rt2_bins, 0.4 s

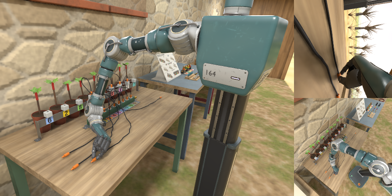R 334 -369 19, 68 29 -67, -37 93 3, 0, tips 15 37 124, 16 57 125, 6 44 75, -10 40 66, -21 39 60. Base. Camera 654 213 558, -68 -63 -37, -70 72 6

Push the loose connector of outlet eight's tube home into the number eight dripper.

0 127 126 149 131 121 128 224 128 120 128 127 134 128 128 128 128 128 128 128 128 128 128 128 128 128
